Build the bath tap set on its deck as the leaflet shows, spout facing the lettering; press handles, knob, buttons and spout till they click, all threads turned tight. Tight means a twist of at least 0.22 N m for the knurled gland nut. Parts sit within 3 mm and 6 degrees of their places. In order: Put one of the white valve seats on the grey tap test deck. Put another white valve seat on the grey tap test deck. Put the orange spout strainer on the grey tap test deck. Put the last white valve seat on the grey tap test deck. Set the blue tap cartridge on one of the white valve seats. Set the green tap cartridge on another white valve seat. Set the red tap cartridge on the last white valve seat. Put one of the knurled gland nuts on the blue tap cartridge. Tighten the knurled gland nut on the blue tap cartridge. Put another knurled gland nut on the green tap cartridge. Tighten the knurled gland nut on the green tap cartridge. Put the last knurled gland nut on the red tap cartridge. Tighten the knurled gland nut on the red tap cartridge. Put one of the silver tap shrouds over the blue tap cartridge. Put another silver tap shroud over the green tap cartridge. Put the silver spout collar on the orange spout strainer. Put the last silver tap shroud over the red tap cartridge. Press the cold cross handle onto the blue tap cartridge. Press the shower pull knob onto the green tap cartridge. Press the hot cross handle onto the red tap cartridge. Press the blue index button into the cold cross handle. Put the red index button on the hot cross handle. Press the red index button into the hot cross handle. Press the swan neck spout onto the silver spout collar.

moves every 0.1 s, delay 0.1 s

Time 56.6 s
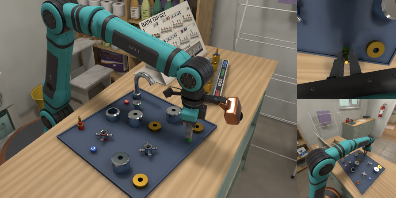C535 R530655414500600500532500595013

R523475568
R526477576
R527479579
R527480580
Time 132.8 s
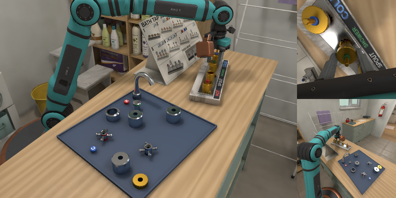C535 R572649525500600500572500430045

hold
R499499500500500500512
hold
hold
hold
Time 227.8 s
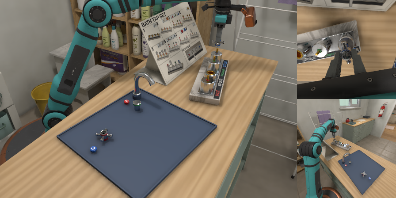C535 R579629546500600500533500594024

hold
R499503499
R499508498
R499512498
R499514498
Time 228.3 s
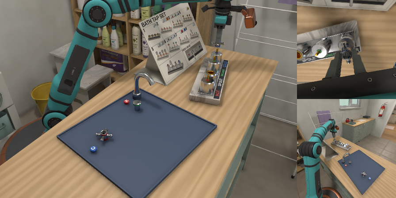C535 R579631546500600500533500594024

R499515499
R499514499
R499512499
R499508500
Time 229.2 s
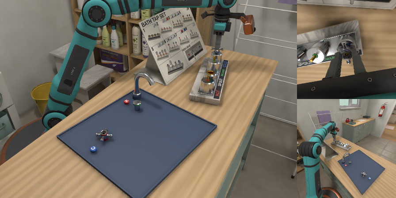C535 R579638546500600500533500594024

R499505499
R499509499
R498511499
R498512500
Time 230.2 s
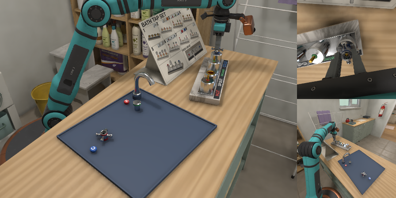C535 R579639546501600500533500594024

R498495499
R498494499
hold
hold
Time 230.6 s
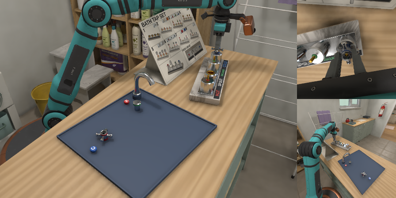C535 R579639546500600500533500594024

hold
R498494499500500500515
hold
hold
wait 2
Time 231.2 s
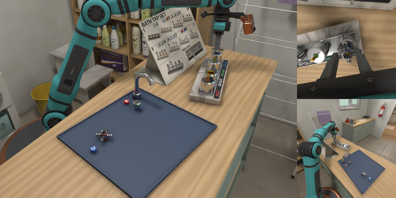C535 R579637546500600500533500594039

hold
hold
R497486498500500500508
R493473494500502500500
R479465481500506500500
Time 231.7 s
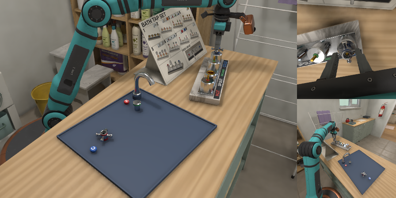C535 R579637546500600500533500594045

R464466467501511501500
R450474454501516502500
R443483448501520502500
R440490445501524502500
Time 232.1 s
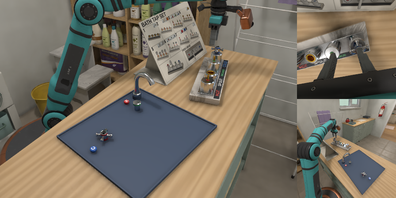C535 R570627538499600501542500591047

R438494444501528502500
R438495443501530503500
R437496443502532503500
R437496444502533503500
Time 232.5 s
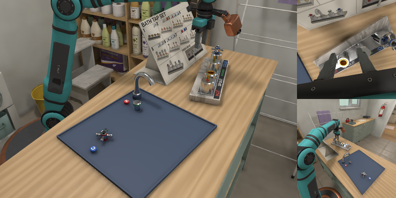C535 R551625521498600503566499575047

R437496444502534502500
R438495444502535502500
R438495444503535502500
R438495444503534502500
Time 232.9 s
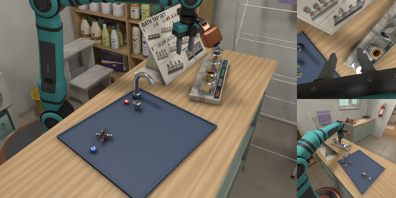C535 R531624503497600507589499546047

R438496444503533502500
R438496444502532501500
R439496444502530501500
R439497443502528500500
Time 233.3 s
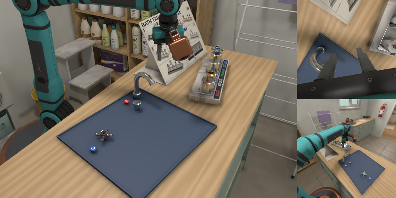C535 R512623485499599512599500510047

R440502445502525500500
R444517449501521500500
R452534456500516501500
R466551469500510501500
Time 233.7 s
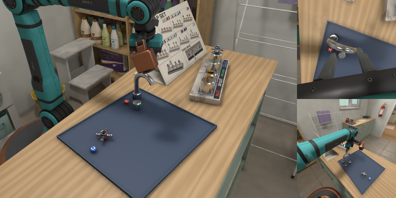C535 R493624468504599515598499481047

R480560481500506501500
R490558491
R495548497499501500500
R497530500
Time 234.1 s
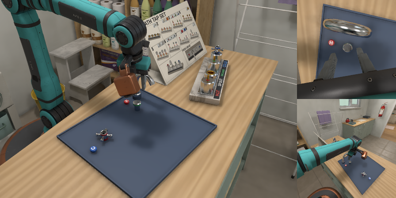C535 R485641460504599515596500472047

hold
hold
hold
hold
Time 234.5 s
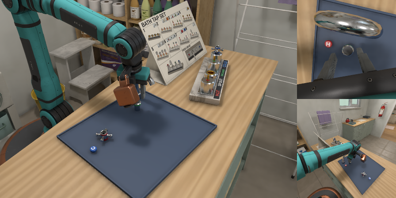C535 R484649460504599515596500472047

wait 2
R500499501
hold
R500500502
hold
R499499501
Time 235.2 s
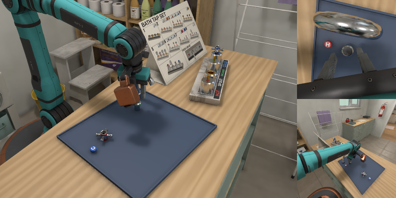C535 R485649460504599515596500472047

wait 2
R499509499
R500519499
R500525499
R500523499
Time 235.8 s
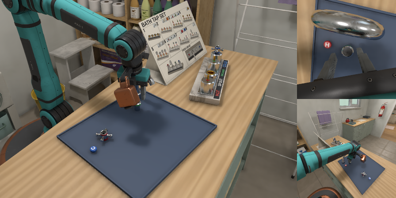C535 R484651460504599515596500472047

R499515500
hold
hold
hold
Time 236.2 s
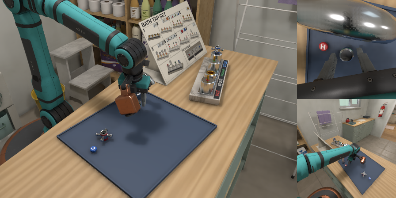C535 R485657459504599515596500472047

hold
R499499501500500500460
R499499501500500500460
R499499501500500500460
R500499500500500500490
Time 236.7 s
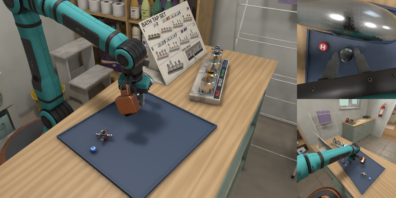C535 R485658459504599515596500472031

R500499500500500500490
R499499500500500500490
R499499501
hold
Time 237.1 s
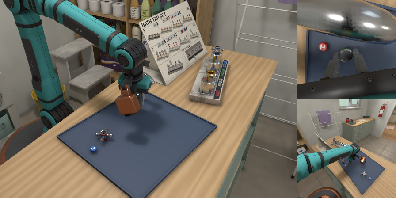C535 R485658459504599515596500472030

hold
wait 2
R499484500
R499467500
R499444500
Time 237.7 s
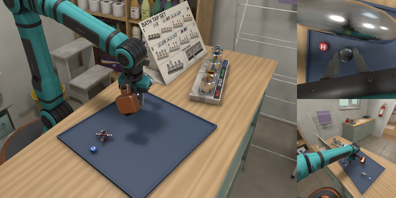C535 R485656459504599515596500472030

R499429501
R500418502
R503414504500499500500
R514419513500495500500
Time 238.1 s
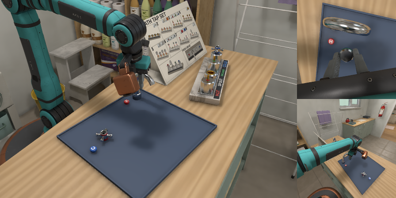C535 R485634459504599514596500471030

R528430524500490500500
R545454537500482500500
R558477547501475500500
R565495553501469500500
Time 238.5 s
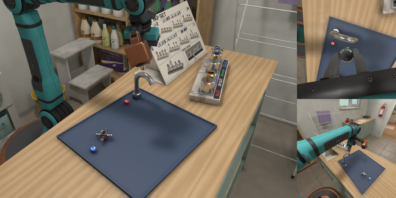C535 R494614467503599514599500483030

R568505555501465500500
R569509556501462500500
R569510556501459500500
R569511556501458499500
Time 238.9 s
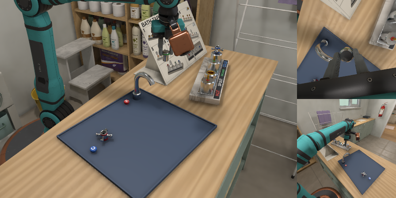C535 R516615483496599514598501521030

R569511556501457499500
R569511556501457499500
R569511556501458500500
R569511556501460500500
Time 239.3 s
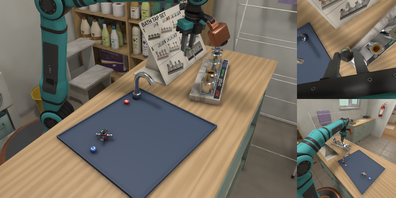C535 R538618500490599511578501563030

R569512555501463500500
R567513553501468500500
R562516550501473500500
R549520540501480500500
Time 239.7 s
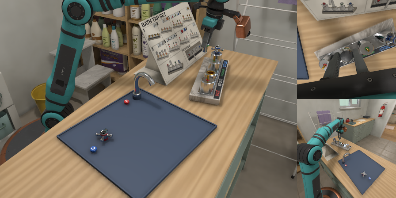C535 R560621516486599507547501588030

R535522529501487499500
R520517517
R509510508500497499500
hold
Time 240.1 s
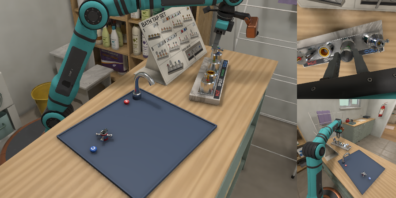C535 R571628525486599505534500594030

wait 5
R499498499
hold
hold
R499504498
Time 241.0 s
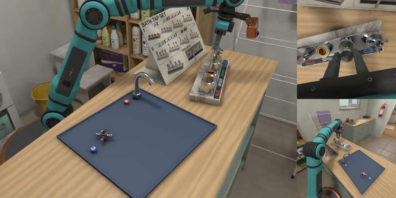C535 R572628525486599505533500594030

R499509498
R499514498
R499515499
R499515499
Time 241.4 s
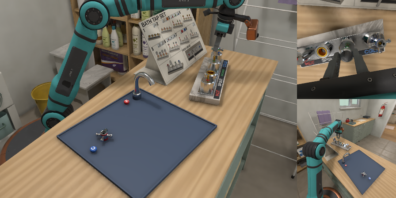C535 R572631525486599505533500594030

R499514500
R499511500
R499508500
hold
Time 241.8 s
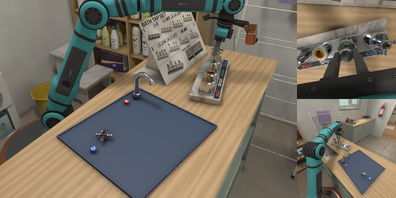C535 R572636525486599505533500594030

hold
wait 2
R499502500
R499505500
R499508500
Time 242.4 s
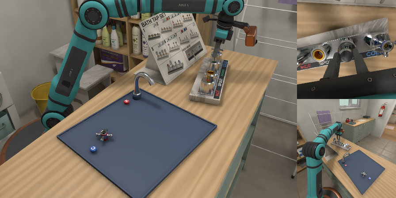C535 R572637525486599505533500594030

R499512500
hold
hold
hold
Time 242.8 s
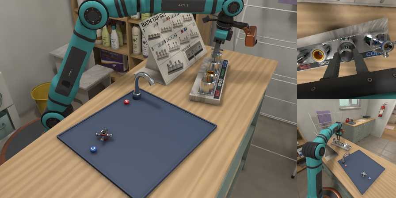C535 R572638525486599505533500594031

hold
R499507499
R499503499
R499498499
R499495499
R499494499
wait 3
R499494499500500500516
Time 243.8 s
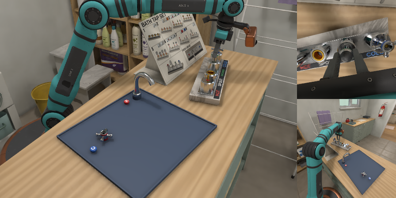C535 R572638525486599505533500594030

hold
R499496500
hold
hold
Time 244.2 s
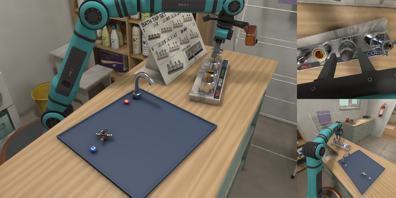C535 R572637524486599505533500594046

hold
R498484499
R495469496
R484455486
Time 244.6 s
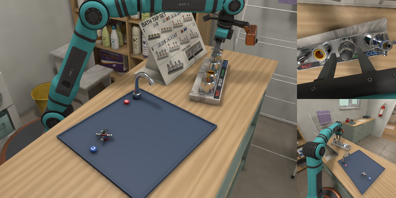C535 R572635525486599505533500594046

R470452473500499499500
R455463458
R444479447499498498500
R438494442499498498500
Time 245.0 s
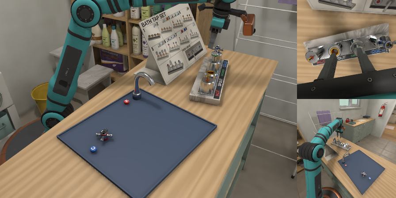C535 R562622516487599505533500595046

R436502440499497498500
R435505440499497498500
R435506440499497498500
R434506439499497497500
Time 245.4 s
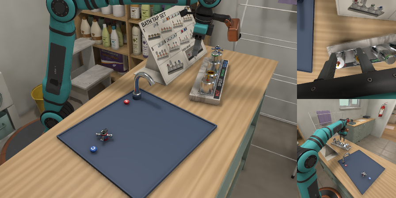C535 R542622497489599504530499595046

R435505439499497497500
R435505439498496497500
R435505440498496497500
R435506440498496498500
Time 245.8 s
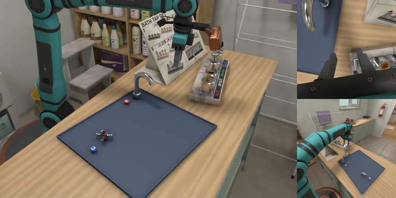C535 R522624478492600503526499596046

R434506440499497498500
R435506440499497498500
R435506439499497497500
R435506440498497497500
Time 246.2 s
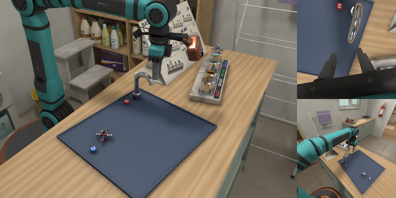C535 R501627459495600502523499597046

R435506439498497497500
R435505440498497498500
R435506440499497498500
R435509440499497499500
